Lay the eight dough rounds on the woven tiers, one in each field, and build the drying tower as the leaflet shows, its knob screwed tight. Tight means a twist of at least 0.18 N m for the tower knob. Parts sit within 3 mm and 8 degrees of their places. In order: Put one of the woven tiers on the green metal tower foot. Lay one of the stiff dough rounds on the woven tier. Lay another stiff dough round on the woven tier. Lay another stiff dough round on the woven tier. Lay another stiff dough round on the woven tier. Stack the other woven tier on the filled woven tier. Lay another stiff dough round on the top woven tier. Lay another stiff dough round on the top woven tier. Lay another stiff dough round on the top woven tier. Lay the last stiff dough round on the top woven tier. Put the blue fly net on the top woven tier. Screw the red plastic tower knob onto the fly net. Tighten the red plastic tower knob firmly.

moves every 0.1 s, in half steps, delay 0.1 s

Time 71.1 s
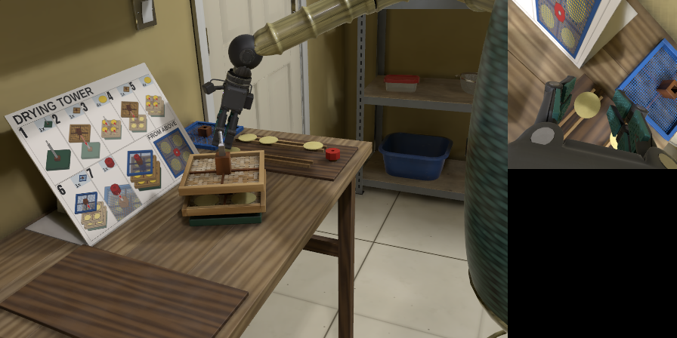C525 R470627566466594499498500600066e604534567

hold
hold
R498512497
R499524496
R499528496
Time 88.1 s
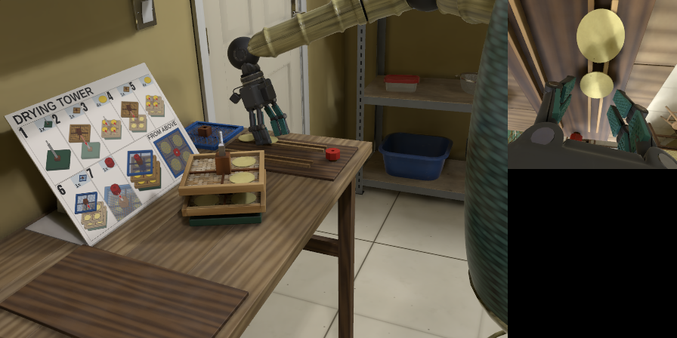C525 R502633578526594477566500575067e600542567

hold
hold
R499500498500500500497
hold
hold
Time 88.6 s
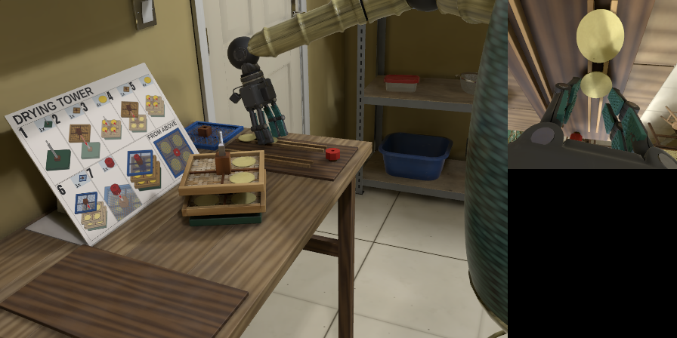C525 R502633578526594477566500575049e600542567

hold
hold
hold
R502482499
R498464494
R487448473
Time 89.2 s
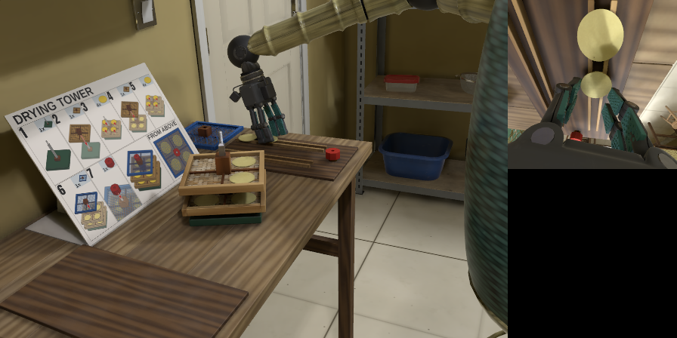C525 R502631579526594477566500575048e600542567

R474446447500502500500e492476496
R464452427500502500503e482478493
R460458418500502500500e476480491
R456464413500504500500e469482489
R456466413e467480487
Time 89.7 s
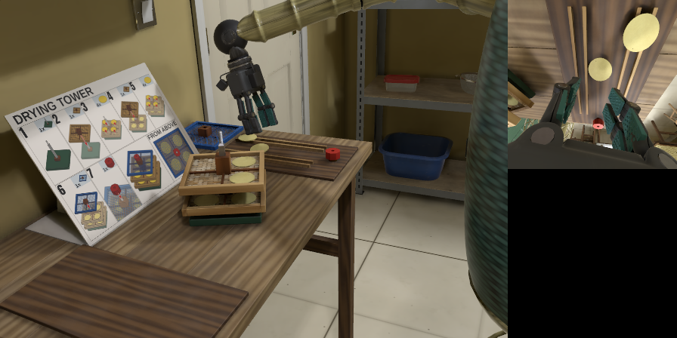C525 R494618562525594477567500574051e597535566

R456466413500504500500e465484487
R457466412e463484485
R456466410497502500500e458482482
R456466413497504500500e457480480
R457468412500504500500e456480478
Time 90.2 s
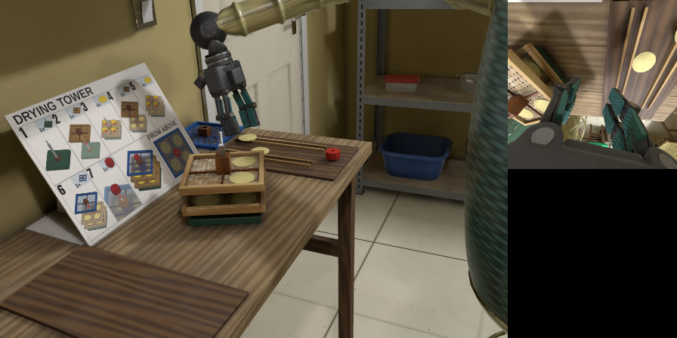C525 R483609538525594476569500572051e587530561

R459470410e456486478
R458474409498502501500e455488477
R459482408498504501500e453490475
R466500410e456494476
R472516418500502500500e461504479
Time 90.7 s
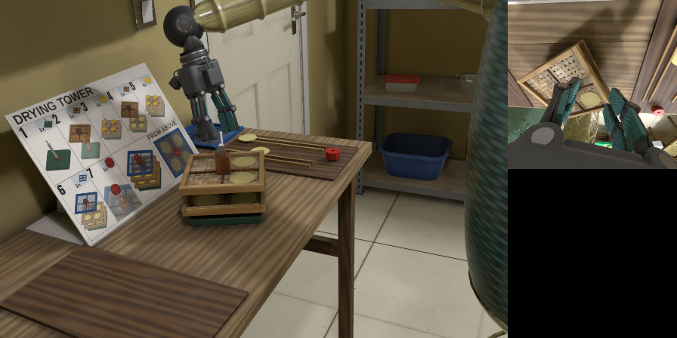C525 R472603514524594476571500570051e575526555

R483528442500502500500e469514486
R491534469
R497526490498502501500
hold
R502502499
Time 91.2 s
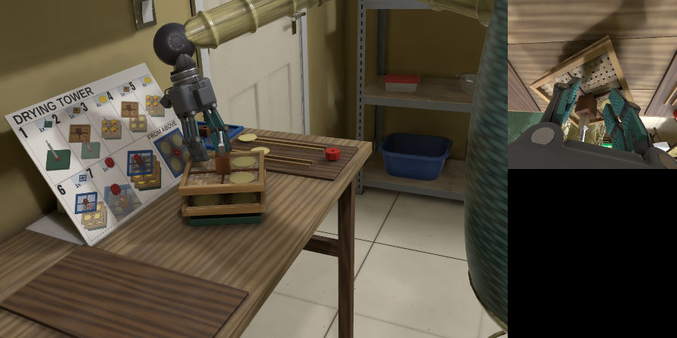C525 R469610503524594475572500569051e568528552

hold
R500502500
hold
hold
hold
R500482500
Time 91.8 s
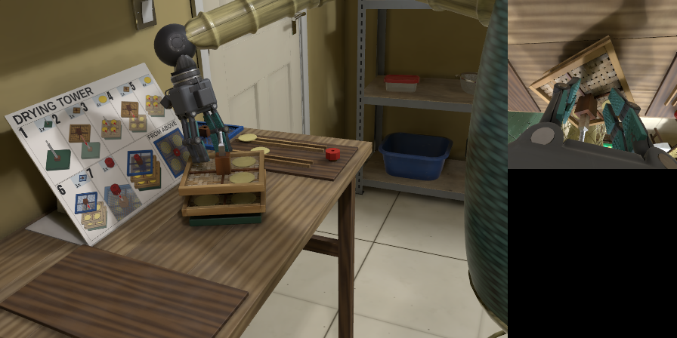C525 R469610503524594475573500569051e568528552

R500464503500498500500
R501456517500486500500e504484499
R501460534500472500511e499494498
R500472553499466498500
R499482564500464497500
